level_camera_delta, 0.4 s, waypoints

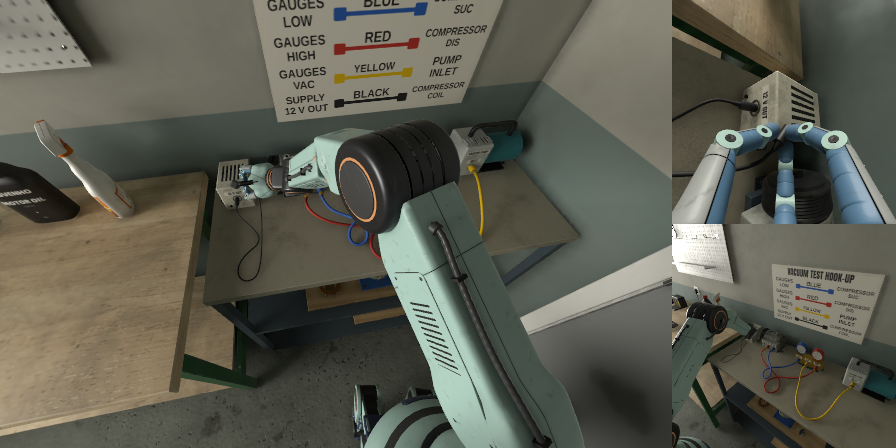R -263 554 544, -71 54 46, 25 -42 87, 11, tips 0 -14 146, 9 5 144, -13 10 147. Base. Camera 668, 0 82 58, 100 0 0

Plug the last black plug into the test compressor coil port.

R505508499506502508506t500497500i502502500m497500500 B500500500
